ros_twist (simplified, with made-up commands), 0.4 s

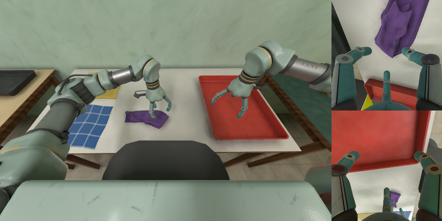R 444 -312 158, 0 0 -100, -79 62 0, 133, tips 0 -75 147, 64 37 147, -65 37 146. L 447 35 97, -20 -13 -97, 79 56 -24, 77, tips 0 46 147, 40 -23 146, -40 -23 146. Base. Head 0 54. Camera 99 -2 587, 58 0 -82, 0 -100 0

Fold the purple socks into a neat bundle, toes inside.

right_twist: {linear: {x: 0.000, y: -0.001, z: 0.000}, angular: {x: 0.00, y: 0.00, z: 0.00}}
right_gripper: {position: 0.133}
right_thumb: {thumb_x: 0.000, thumb_y: 0.000, thumb_z: 0.000}
right_index: {index_x: 0.000, index_y: 0.000, index_z: 0.000}
right_middle: {middle_x: 0.000, middle_y: 0.000, middle_z: 0.000}
left_twist: {linear: {x: -0.006, y: -0.026, z: -0.045}, angular: {x: 0.15, y: -0.39, z: -0.79}}
left_gripper: {position: 0.077}
left_thumb: {thumb_x: 0.000, thumb_y: 0.000, thumb_z: 0.000}
left_index: {index_x: 0.000, index_y: 0.000, index_z: 0.000}
left_middle: {middle_x: 0.000, middle_y: 0.000, middle_z: 0.000}
cmd_vel: {linear: {x: 0.000, y: 0.000}, angular: {z: 0.000}}
head: {pan: 0.00, tilt: 0.00}
